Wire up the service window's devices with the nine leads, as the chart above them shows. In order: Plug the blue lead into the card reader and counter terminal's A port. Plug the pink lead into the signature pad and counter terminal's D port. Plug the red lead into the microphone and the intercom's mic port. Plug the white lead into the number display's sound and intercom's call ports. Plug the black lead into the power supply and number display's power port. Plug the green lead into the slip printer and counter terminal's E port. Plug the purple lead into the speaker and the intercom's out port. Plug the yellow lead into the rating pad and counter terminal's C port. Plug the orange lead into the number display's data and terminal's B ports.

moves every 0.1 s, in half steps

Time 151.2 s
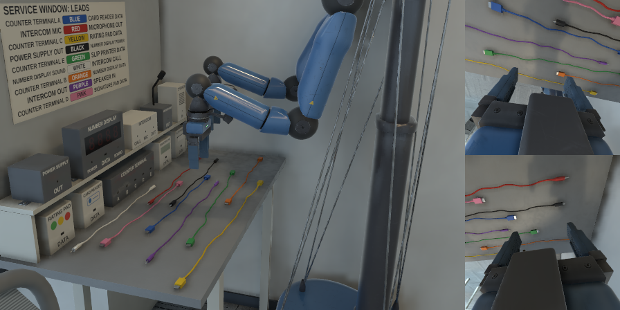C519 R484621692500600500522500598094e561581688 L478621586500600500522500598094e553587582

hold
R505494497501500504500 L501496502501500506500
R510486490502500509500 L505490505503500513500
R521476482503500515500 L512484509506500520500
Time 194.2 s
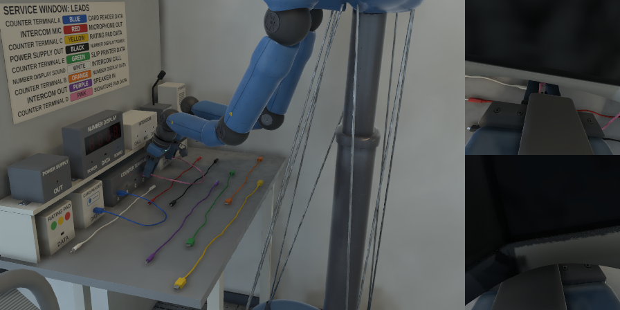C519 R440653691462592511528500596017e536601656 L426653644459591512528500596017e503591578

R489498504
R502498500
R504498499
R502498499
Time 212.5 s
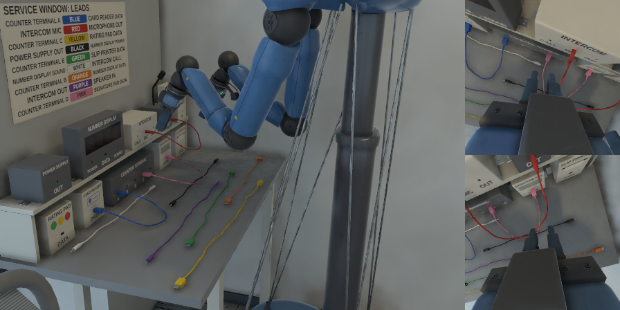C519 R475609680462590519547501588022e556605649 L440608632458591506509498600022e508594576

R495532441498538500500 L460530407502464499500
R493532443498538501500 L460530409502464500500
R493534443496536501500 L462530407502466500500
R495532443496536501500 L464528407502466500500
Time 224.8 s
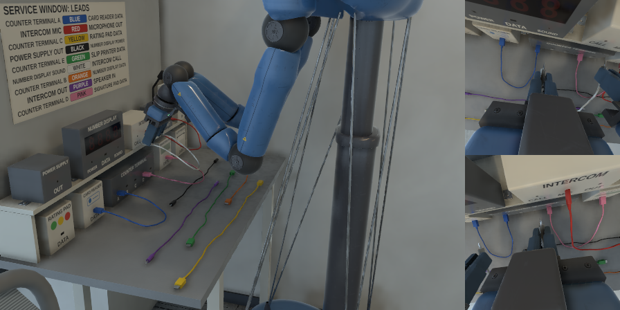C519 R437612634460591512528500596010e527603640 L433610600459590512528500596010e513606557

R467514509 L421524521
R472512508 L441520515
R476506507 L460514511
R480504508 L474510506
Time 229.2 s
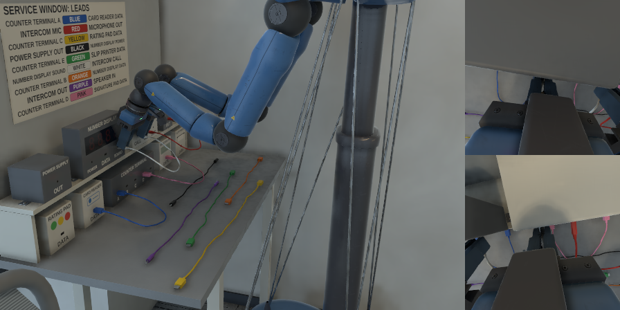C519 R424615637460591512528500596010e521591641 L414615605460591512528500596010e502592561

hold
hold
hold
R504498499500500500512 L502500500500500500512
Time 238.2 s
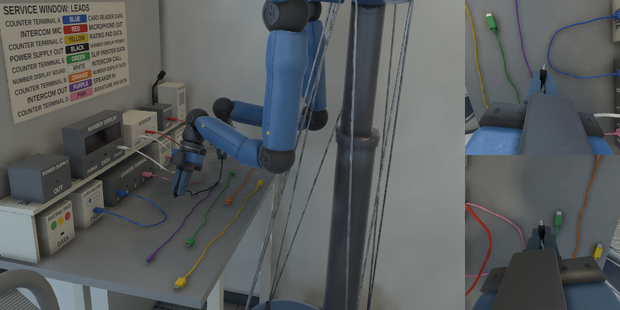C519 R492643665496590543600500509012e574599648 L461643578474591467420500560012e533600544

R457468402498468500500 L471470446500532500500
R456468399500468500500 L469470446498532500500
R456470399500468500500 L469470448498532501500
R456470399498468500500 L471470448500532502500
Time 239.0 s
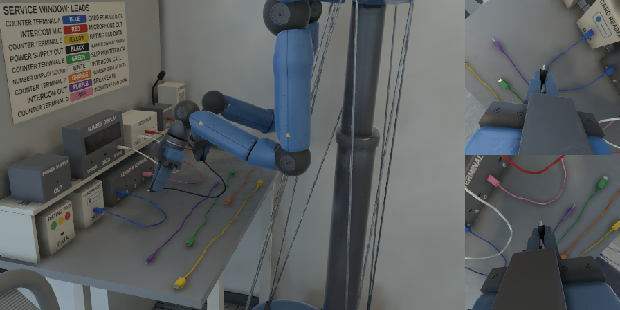C519 R474630622477590536584500554012e553600643 L448630554461591482458500591012e542599539

R457468400498468501500 L471468448500532500500
R450470406500470500500 L472470451500530500500
R442472413500472500500 L474472453498528501500
R440472414499472498500 L474472453498528501500
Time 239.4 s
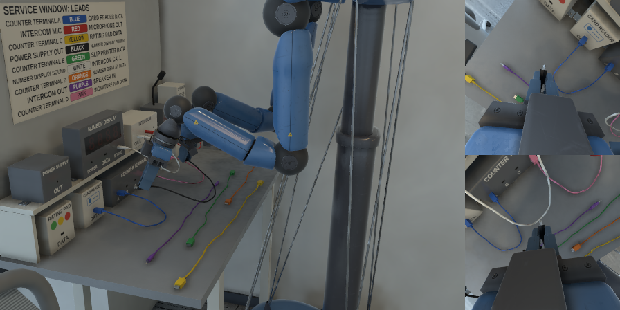C519 R462623602469590530570500572012e541597633 L442623544458590491479500598012e541600542

R437472416499472498500 L474472453500530500500
R437470416500472500500 L474470453500530500500
R437470418500472502500 L476472453498528500500
R433470417500470502500 L476472453498528500500
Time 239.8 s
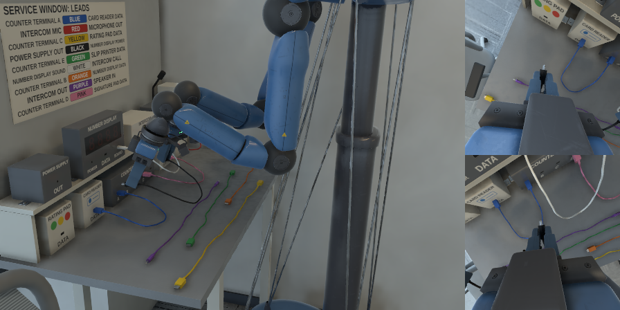C519 R448617583464591523553499585012e528590621 L436617533457590501502500600012e533600542

R431472418498470500500 L474472453500528500500
R428472420498472500500 L472472452500528500500
R431472427500472502500 L467472449498526500500
R450476458500476502500 L449476447498522500500
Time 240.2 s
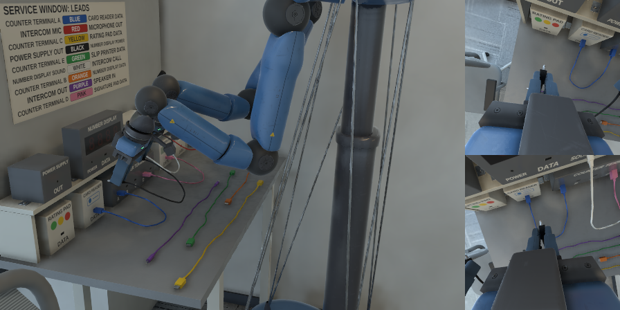C519 R433611567460591515533499594012e516579610 L429611522458590509522500598012e521599538

R472482496498482500500 L430482447500516500500
R493492523 L433490460500508500500
R506496534 L448496476
R508500527 L472498489
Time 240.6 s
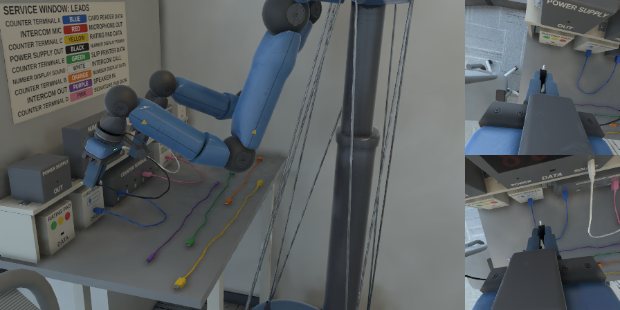C519 R432610571460591512528500596012e515580612 L416610514459591512528500596012e506595532

hold
hold
hold
hold
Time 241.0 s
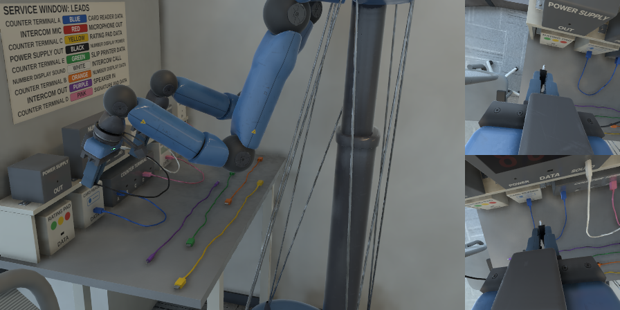C519 R432610572460591512528500596012e515580612 L415610514459590511527500596012e505594532

L500500500
hold
L500500500
hold
hold
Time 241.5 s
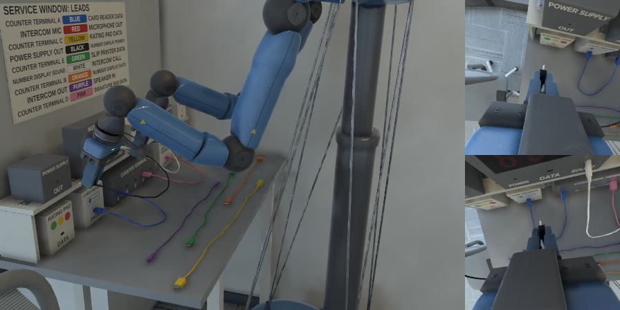C519 R432610572460591512528500596012e515580612 L415610514459591511527500596012e505594532

R487498485 L495500519
R468500470 L488500542
R446506469 L470506557
R429512477 L453512559
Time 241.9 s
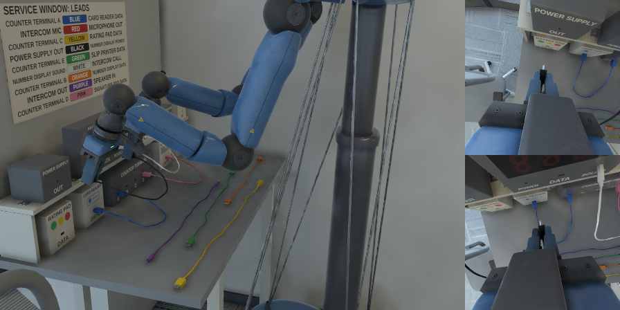C519 R426610567460591513529499596012e510574608 L412610522459591511527500596012e504594534

R428516494 L442516546
R434518509 L440520527
R452516513 L453516516
R469510509 L471510510
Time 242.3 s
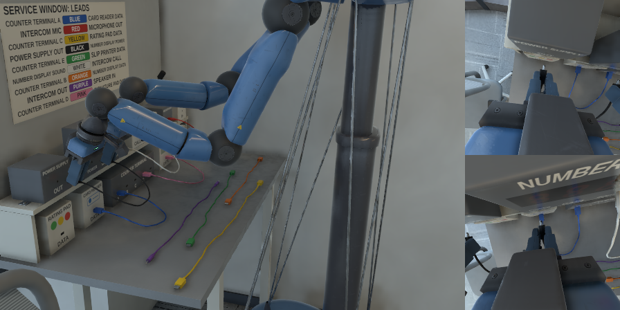C519 R412614567460591512529500596012e501565606 L400615529459591511527500596012e497592536

R480508506 L482506506
R487506505 L487504503
L494504501
R498500501
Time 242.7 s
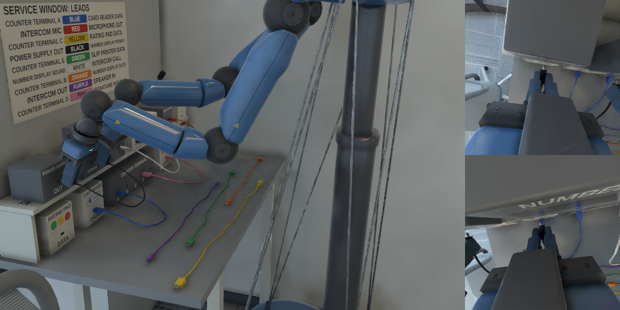C519 R408616568460591512528500596012e498562606 L397616530459591511527500596012e495591536

hold
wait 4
L502498500
hold
hold
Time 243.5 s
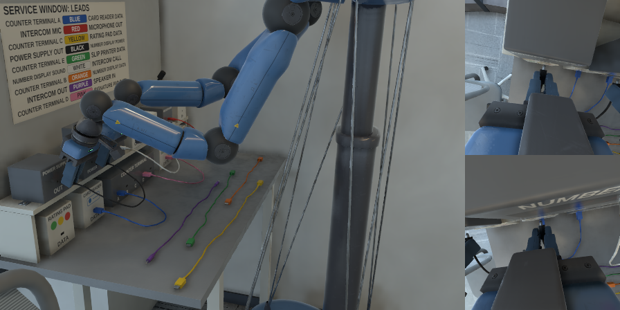C519 R408616568460591512528500596012e498562606 L397616530459590511527500596012e495591536

R496500501 L496498501
R493500503 L493498503
R491500504 L491500502
R489498504 L489500502
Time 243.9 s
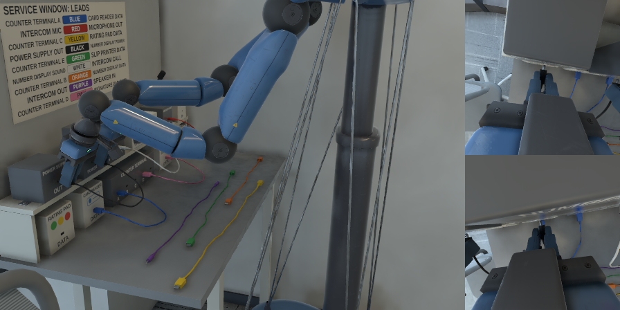C519 R407616569460591512528500596012e497561606 L396616530459591511527500596012e494590536

R487498503 L485498505
R485498503 L485498505
R487498503 L487498503
hold
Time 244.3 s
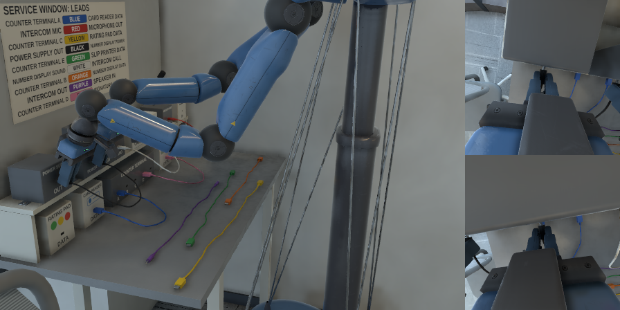C519 R406616569461591512528500596012e495558605 L394616531460591511528500596012e492589536

hold
R485498505 L483498504
R478498505 L478498505
R472500508 L472498508
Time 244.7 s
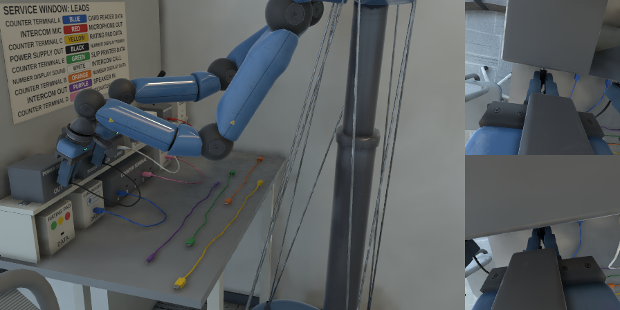C519 R405616569461591512528499596012e494556605 L394616531461591511527500596012e491588536

R469500509 L467498509
R472500508
R478500505 L476500505
R491500502 L489500502
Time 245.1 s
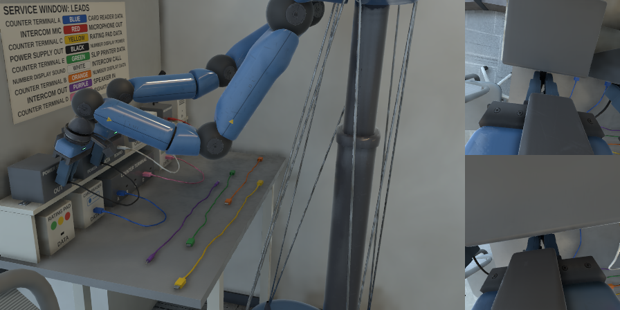C519 R404616570461591512528499596012e492553605 L393616531461591511528500596012e489588536

R502500499 L502500499
R506500499 L504500499501500504500
hold
hold
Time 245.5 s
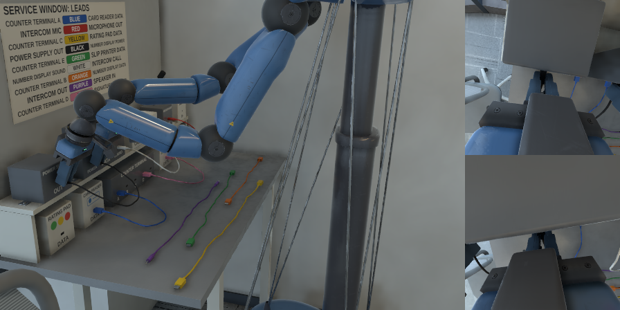C519 R404616570460591512528500596012e495558606 L393616531459590512528500596012e492589536

hold
R502500500500500500513 L500498500500500500513
hold
L502498500
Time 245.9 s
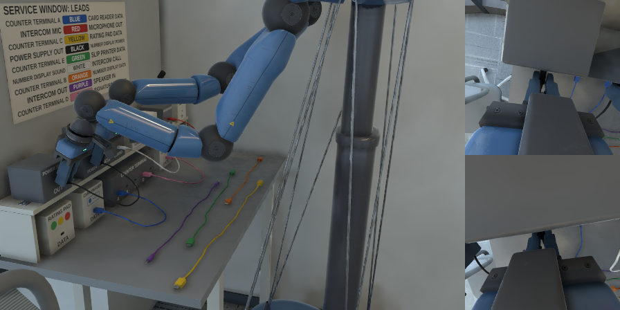C519 R404616570459591511528501596012e495558606 L393616531459590512528500596022e492589536

hold
hold
hold
hold
hold
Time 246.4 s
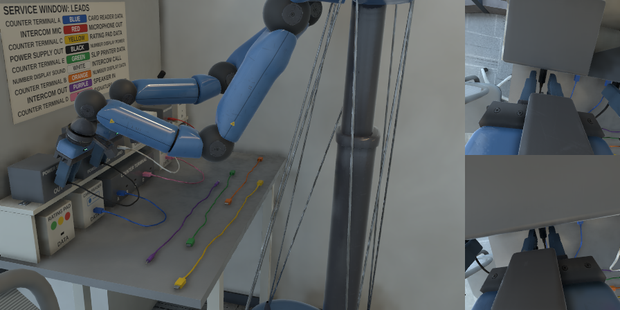C519 R405616569460591512528500596025e495558606 L393616531459590512528500596025e492589536

hold
R520476494 L520478494
R542456489502500500504 L542458487500500500504
R569452485502502500500 L568452483
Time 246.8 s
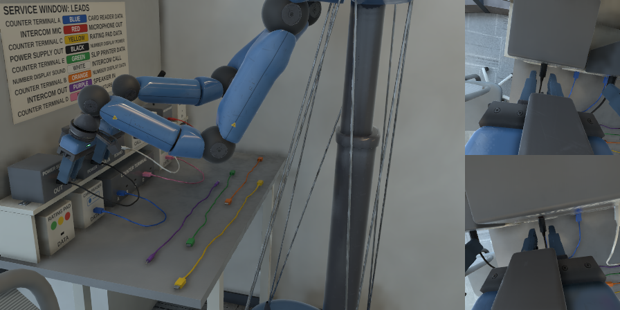C519 R408611568460591512528500596025e499563606 L397611530459590512528500596025e494590535

R588460492500506500500 L585460481500496500500
R592484519500514500500 L583480486501484502500
R586510553500524500500 L571504496501472502500
R575528575500532498500 L558520505500466502500
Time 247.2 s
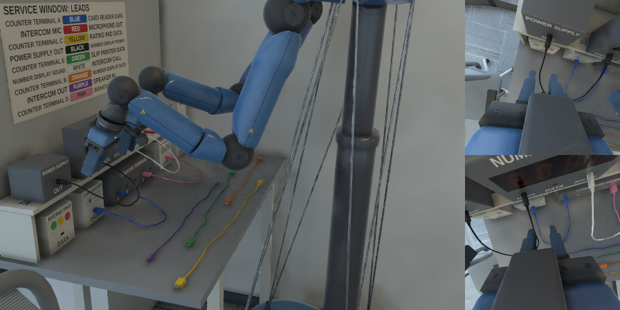C519 R427607572460590516537501593029e511576610 L414607526456590507516500599029e507595537

R567534585500534498500 L549526509500464502500
R564536587500534498500 L547528509501464504500
R567536585502534500500 L547528509501464504500
R569536584502534500500 L548528507499464504500
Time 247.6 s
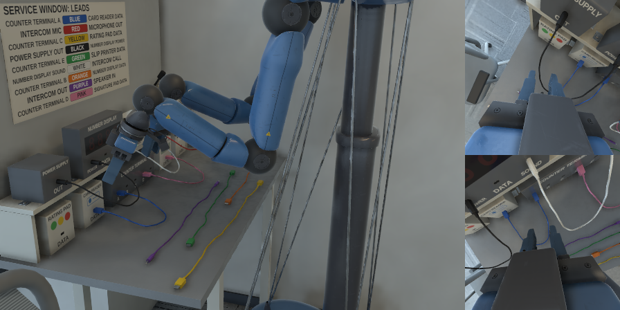C519 R442615590465591525559501581029e523588620 L425613529454588495489500599029e522599541

R567536583500534498500 L548528507499466504500
R567536585500534498500 L547528509499466504500
R565536585500534500500 L547528509499464504500
R565536585500532502500 L547528509499464504500
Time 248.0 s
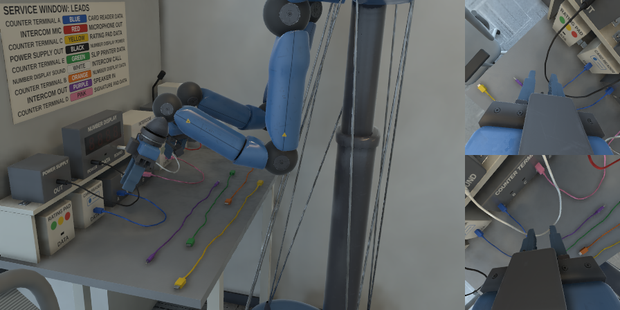C519 R456622608473591532577501563029e535595631 L435619530454587482463500593029e536600542

R565534585499532504500 L550528507497464503500
R565534583500532502500 L550528507498464501500
R565534581500532500500 L550528507498464501500
R565536581502534499500 L550528507497464503500
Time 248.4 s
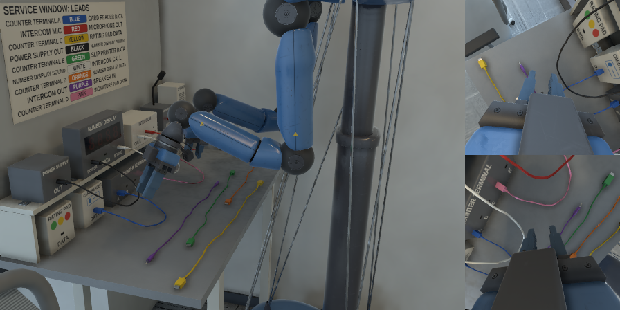C519 R470630626480591537590503543029e550599642 L446625532459585468439500579029e546599541

R567536581502534499500 L551528510497464503500
R567534581501534496500 L551528510498464501500
R568534579501534496500 L549528509498464501500
R566534579501534496500 L550528507497464503500
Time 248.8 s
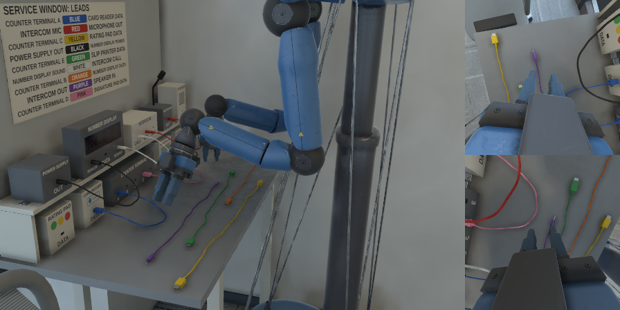C519 R483637642490591541598501522029e563600649 L456631534466584457422500562029e551598537

R565534581502534499500 L552528508497464503500
R566534579502532500500 L553528510498464501500
R564534578500532500500 L551532510498464500500
R554536576500530500500 L547544509496466501500
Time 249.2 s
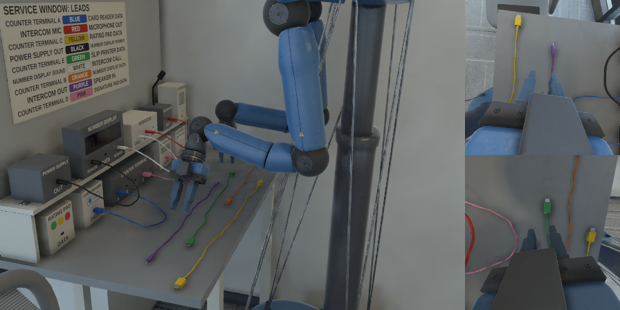C519 R500645662503591542600500493029e577598650 L469638536479582447406500535029e553597534

R539538571502526500500 L543560508496470501500
R512530548502516499500 L528564504498480500500
R490520524502508499500 L512556503
R486510509 L501534502502498500500
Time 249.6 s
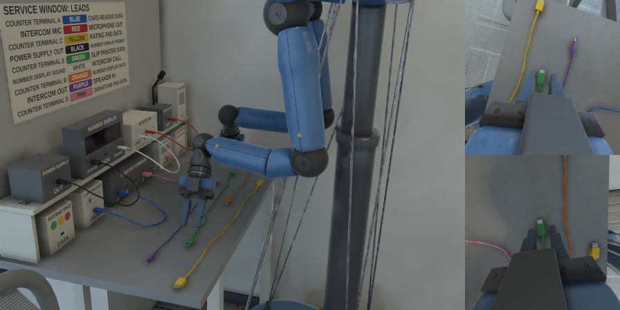C519 R504652673509591541598500479029e578598647 L475651537488580442402500521029e552598533

hold
L500500500
hold
R500502500 L500502500
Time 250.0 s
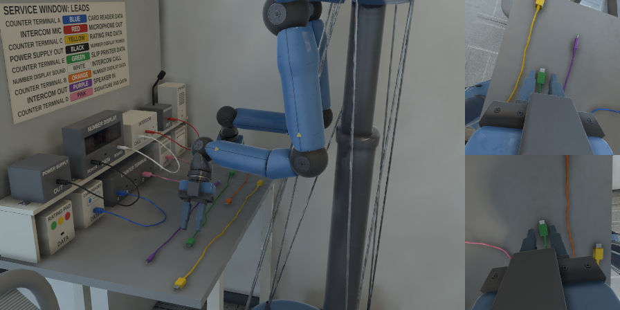C519 R503653673509590542598500479029e578598647 L475652537487581442402499520029e552598533

R500516500 L499516498
R500530500 L499530498500500498500
R500534500 L499532498
R500530500 L498528500
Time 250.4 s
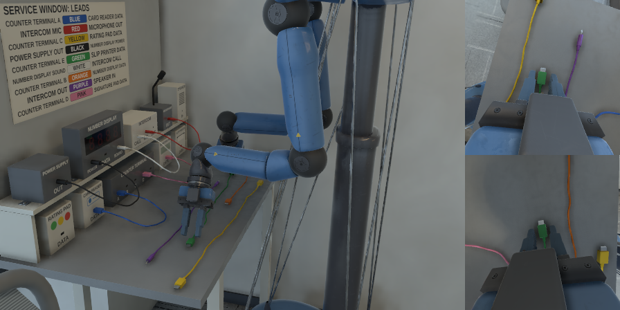C519 R503658673509590542598500479029e577598647 L475658537488581443402500520029e551598533

R500522500 L502522500
R500516500 L502516500
hold
L500502500
